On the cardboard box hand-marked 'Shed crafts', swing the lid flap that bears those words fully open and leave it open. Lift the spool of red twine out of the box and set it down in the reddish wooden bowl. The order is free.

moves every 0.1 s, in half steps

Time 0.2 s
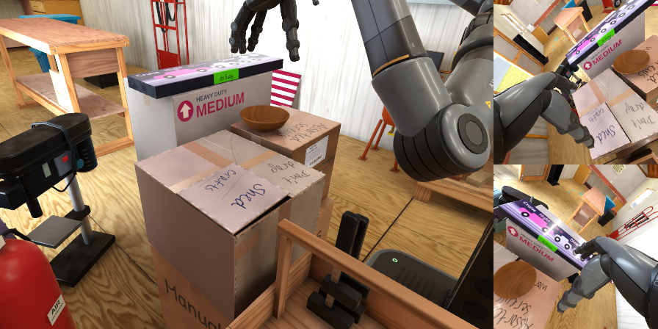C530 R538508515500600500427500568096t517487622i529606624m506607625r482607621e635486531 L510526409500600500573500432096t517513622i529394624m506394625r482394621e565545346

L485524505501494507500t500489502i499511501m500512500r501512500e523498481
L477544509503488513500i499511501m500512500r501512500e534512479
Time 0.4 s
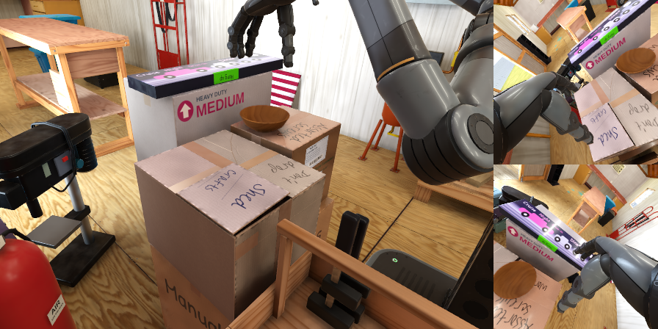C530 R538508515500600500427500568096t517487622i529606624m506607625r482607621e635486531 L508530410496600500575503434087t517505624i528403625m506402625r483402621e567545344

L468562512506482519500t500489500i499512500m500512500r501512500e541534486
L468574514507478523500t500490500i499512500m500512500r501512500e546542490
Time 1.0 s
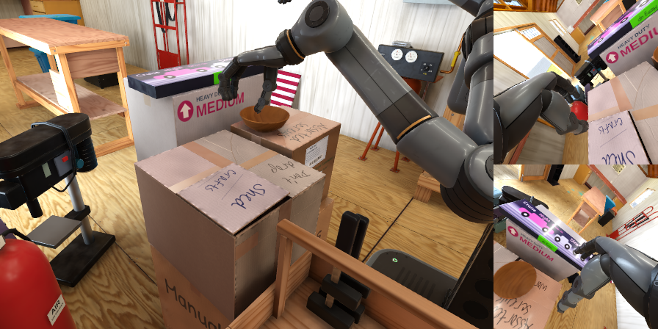C530 R538508515500600500427500568096t517487622i529606624m506607625r482607621e635486531 L499555415469595504585529457046t517486624i526424625m506424625r485424621e584558341

L502574509506476526500t500491500i499505500m500505500r500505500
L508574509506476526500t500498500i500504500
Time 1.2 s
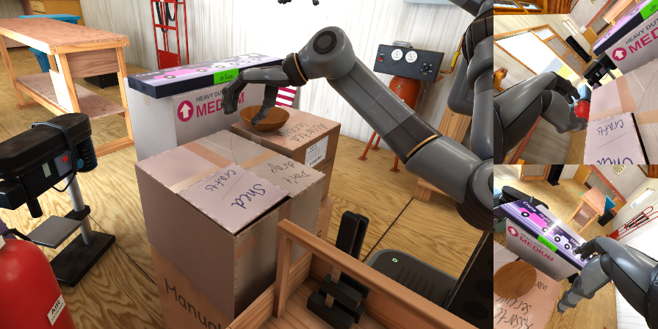C530 R538508515500600500427500568096t517487622i529606624m506607625r482607621e635486531 L499563416460592504586539466040t517481624i526426625m506425625r485425621e591564342

L514572507506476526500t501489498i499511498m500506499
L522570505506476526500t500498500i500501500m500502500
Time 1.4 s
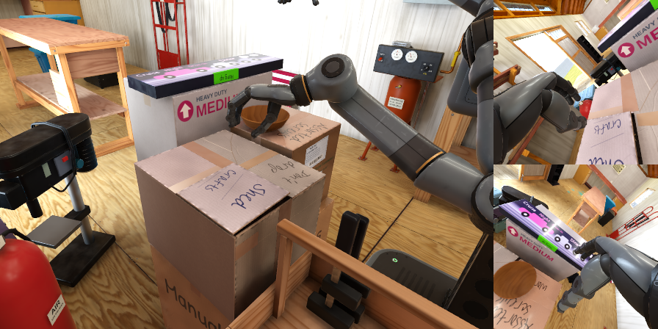C530 R538508515500600500427500568096t517487622i529606624m506607625r482607621e635486531 L500570416451587502584548475031t518477623i525432624m506428624r485427621e599570345

L528566505506476526500t500491498i500503499m500503499e591548546
L534564503506476526500t499503501i500495501m500499501e598540550
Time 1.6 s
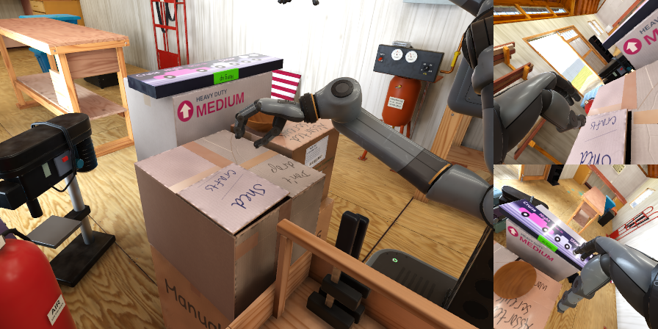C530 R538508515500600500427500568096t517487622i529606624m506607625r482607621e635486531 L503577417443582500581557485029t517475623i526431624m506429624r485427621e609576350

L540564500505476525500m500499500e603532557
L544562499505478525500e596520555
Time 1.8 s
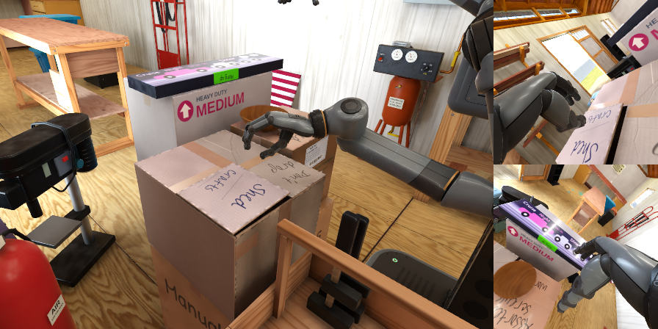C530 R538508515500600500427500568096t517487622i529606624m506607625r482607621e635486531 L508584416436576496577564494034t517478624i526428625m506428625r485427621e621579357

L547558500505478525500t500502500i500499500m500499500e570502527
L548554498505480522500e544490505
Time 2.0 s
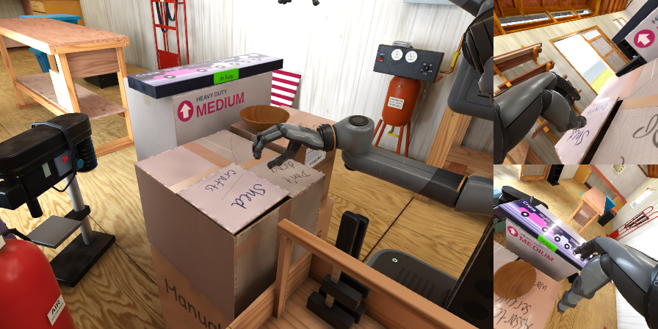C530 R538508516500600500427500568096t517487622i529606624m506607625r482607621e635486531 L513590416430570492571571502035t517479624i526427625m506428624r485427621e629580360

L544546496504482520500e530490501
L536534496503486516500e516494500
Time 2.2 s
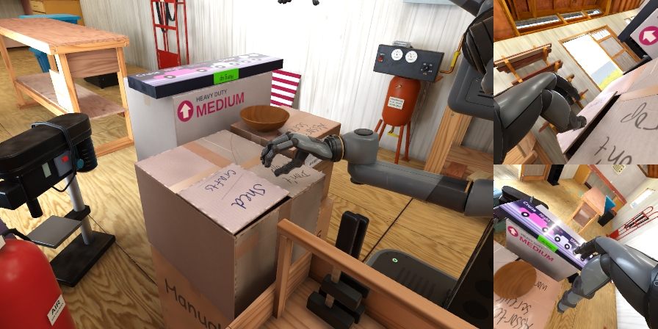C530 R538508515500600501427500568096t517487622i529606624m506607625r482607621e635486531 L517595416425565488565576507035t517479624i526427625m506427625r485427621e633579360

L526522499503490510500e503496495
L516512500502494506500e496496493
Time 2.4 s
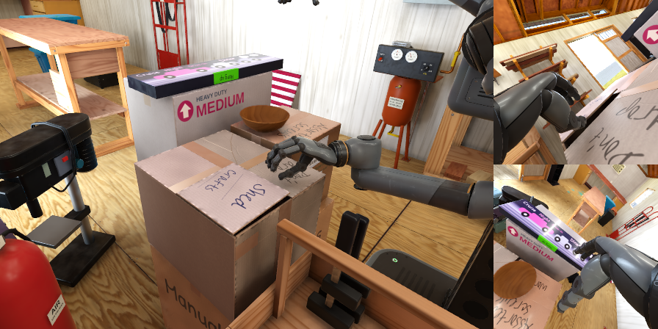C530 R538508515500600500427500568096t517487622i529606624m506607625r482607621e635486531 L520597416424563487562578510035t517479624i526427625m506427625r485427621e633578360

L506506498e497498497
L502502499501500502500
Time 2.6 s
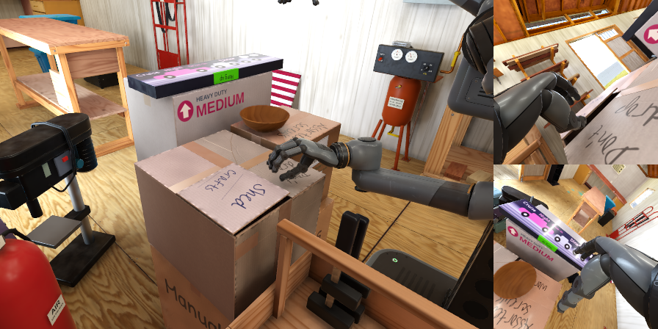C530 R538508515500600500427500568096t517487622i529606624m506607625r482607621e635486531 L520597416423562486561578511035t517479624i526427625m506427625r485427621e633578359

hold
hold
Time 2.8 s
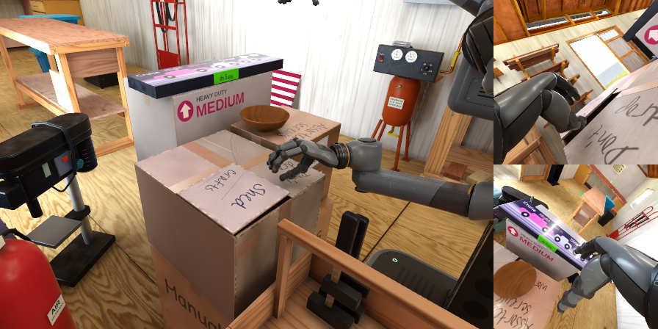C530 R538508515500600500427500568096t517487622i529606624m506607625r482607621e635486531 L520597416423562487561578511035t517479624i526427625m506427625r485427621e633578359

L488504502
L477508504
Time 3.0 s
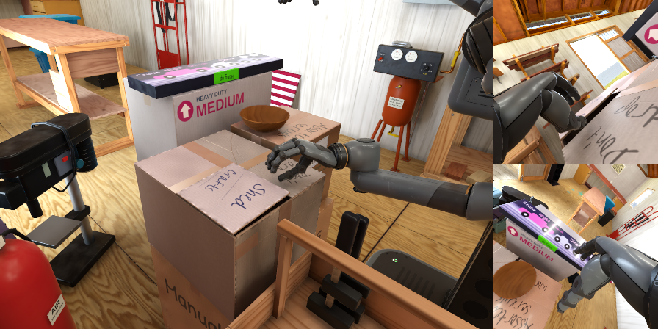C530 R538508515500600500427500568096t517487622i529606624m506607625r482607621e635486531 L519598416423562486561578511035t517479624i526427625m506427625r485427621e632578360

L472512508
L474510506499498498500
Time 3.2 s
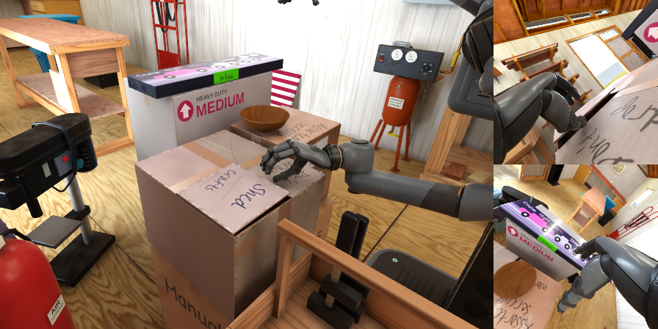C530 R538508515500600500427500568096t517487622i529606624m506607625r482607621e635486531 L515599417423562486561578511035t517479624i526427625m506427625r485427621e630580361

L477508501
L482504497500500500500
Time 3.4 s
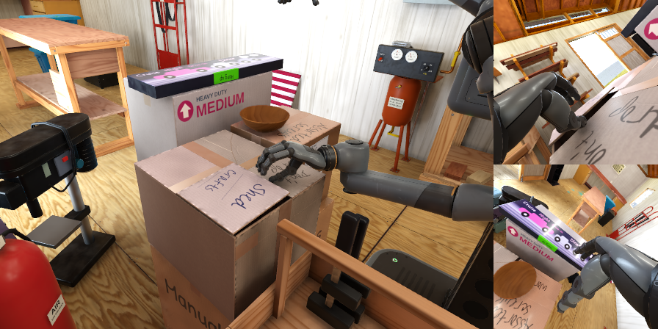C530 R538508515500600500427500568096t517487622i529606624m506607625r482607621e635486531 L513600417423563485561578511035t517479624i526427625m506427625r485427621e628581362

L486502493
L491500492
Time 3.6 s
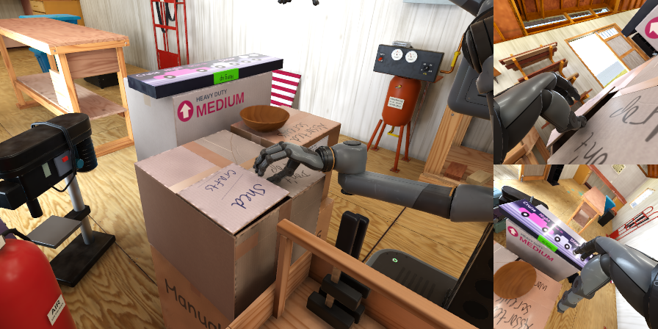C530 R538508515500600500427500568096t517487622i529606624m506607625r482607621e635486531 L512600416423562486561578511035t517479624i526427625m506427625r485427621e627581362

L493492495
L496486495
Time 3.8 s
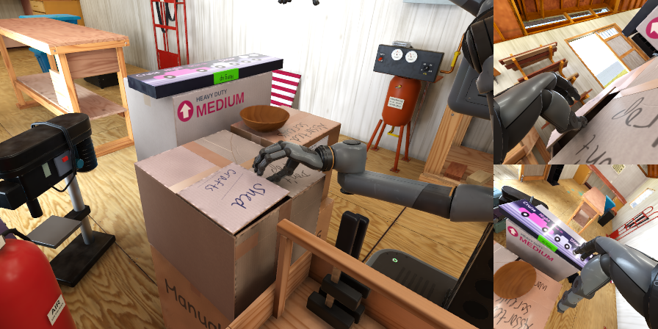C530 R538508516500600500427500568096t517487622i529606624m506607625r482607621e635486531 L511599416423563486562578511037t517481624i526427625m506427625r485427621e627581362

L497480497
L497478497t499497500
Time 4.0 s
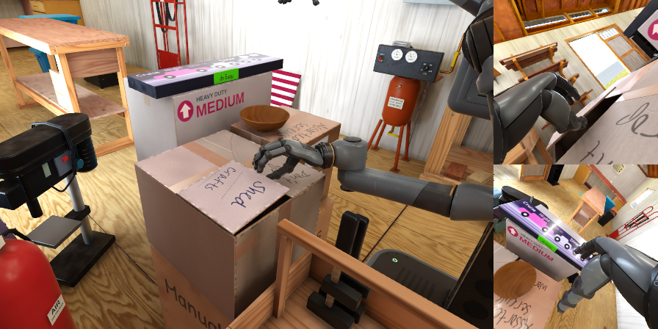C530 R538508516500600500427500568096t517487622i529606624m506607625r482607621e635486531 L511597416423563486562578511037t517481624i526427625m506427625r485427621e627581362

L496480495
L497484497
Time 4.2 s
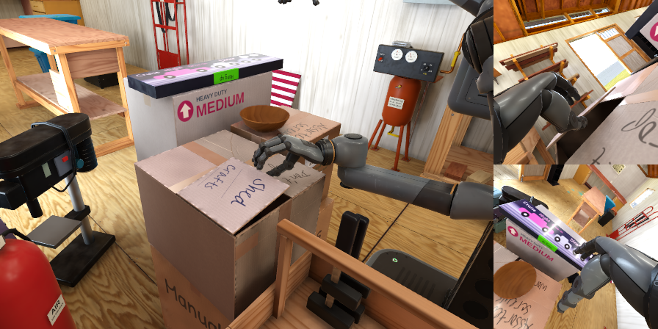C530 R538508515500600500427500568096t517487622i529606624m506607625r482607621e635486531 L511595415423563486562578511037t517481624i526427625m506427625r485427621e627581362

L504492505t499497499
L510496512t499497499
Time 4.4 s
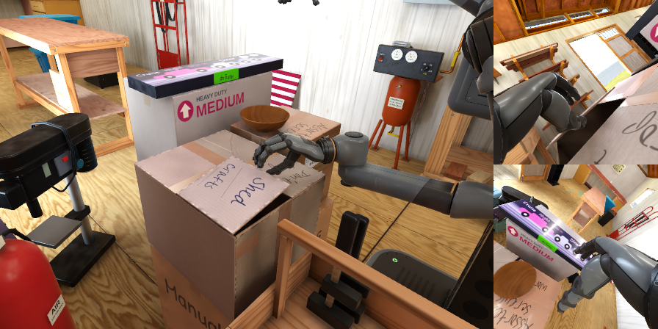C530 R538508515500600500427500568096t517487622i529606624m506607625r482607621e635486531 L512594416423563486562578511035t517479623i526427625m506427625r485427621e628581362

L512504514
L509512508t500501500
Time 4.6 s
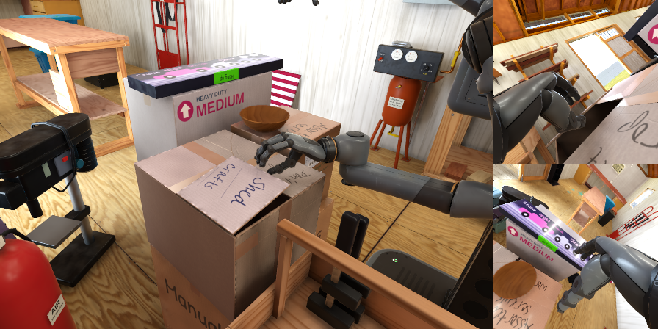C530 R538508515500600500427500568096t517487622i529606624m506607625r482607621e635486531 L513595418423562486561578511033t516477623i526427625m506427625r485427621e628582363

hold
hold
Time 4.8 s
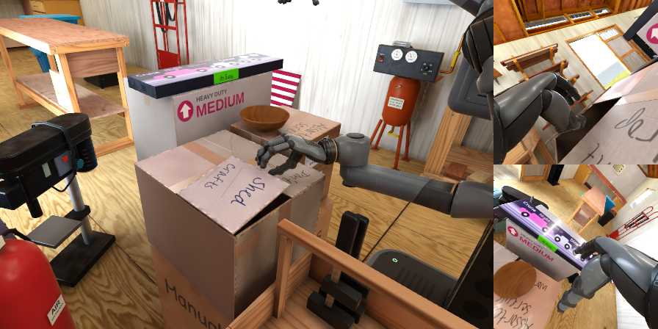C530 R538508515500600500427500568096t517487622i529606624m506607625r482607621e635486531 L513596418423562486561578511034t516478623i526427625m506427625r485427621e628582363

L500502500
hold
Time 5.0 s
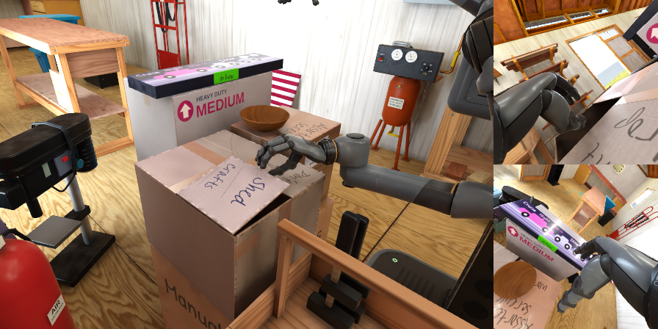C530 R538508515500600500427500568096t517487622i529606624m506607625r482607621e635486531 L513596418423562486561578511035t516479623i526427625m506427625r485427621e628582363

L500502500
L494508492
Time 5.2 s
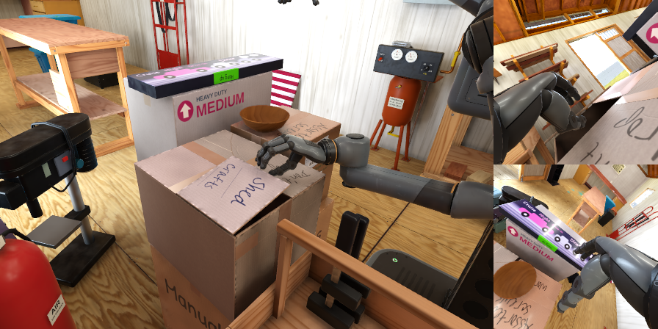C530 R538508515500600500427500568096t517487622i529606624m506607625r482607621e635486531 L513596417423562486561578511035t516479623i526427625m506427625r485427621e628582363

L485516489
L478518490
